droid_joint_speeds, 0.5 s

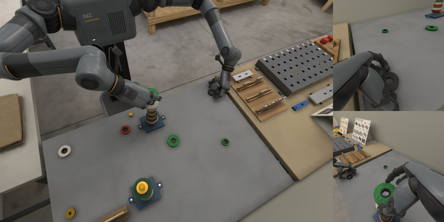R joints 76 62 -60 115 95 -50 54, 542 27 1050, -31 48 -82, 88 47 -6, 36, tips 17 11 123, 27 82 125, 6 44 65, -13 42 57. L joints 5 86 -21 95 120 -44 -9, 509 424 805, -14 -48 -86, -99 14 8, 36, tips 17 -11 113, 27 -82 115, 6 -44 75, -13 -40 67. Torso joints 589. Camera 873 -102 1555, -42 27 -87, 45 89 6

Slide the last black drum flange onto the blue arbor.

[-0.11, -0.03, -0.08, 0.03, -0.15, 0.10, 0.02, 0.79, 0.000, 0.000, 0.000, 0.000, 0.000, 0.000, 0.000, 0.000, 0.000, 0.000, 0.000, 0.000, 0.01, -0.03, -0.01, -0.02, -0.02, -0.01, -0.01, 0.76, 0.002, -0.014, -0.005, -0.001, 0.015, -0.007, 0.000, 0.000, -0.007, 0.000, 0.000, -0.007, 0.000]
